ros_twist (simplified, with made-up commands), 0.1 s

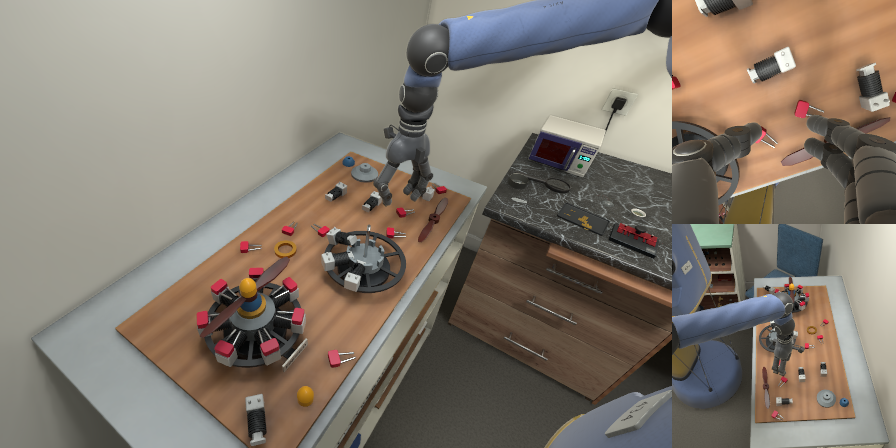R 697 -378 99, -1 1 -100, -21 -98 -1, 52, tips 0 -38 176, 15 37 178, -15 37 178. Base. Camera 249 268 672, 54 -51 -66, -66 -75 4

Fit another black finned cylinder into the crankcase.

twist: {linear: {x: 0.027, y: -0.200, z: -0.018}, angular: {x: 0.00, y: 0.05, z: 0.69}}
gripper: {position: 0.052}
thumb: {thumb_x: 0.000, thumb_y: 0.000, thumb_z: 0.000}
index: {index_x: 0.000, index_y: 0.000, index_z: 0.000}
middle: {middle_x: 0.000, middle_y: 0.000, middle_z: 0.000}
cmd_vel: {linear: {x: 0.000, y: 0.000}, angular: {z: 0.00}}
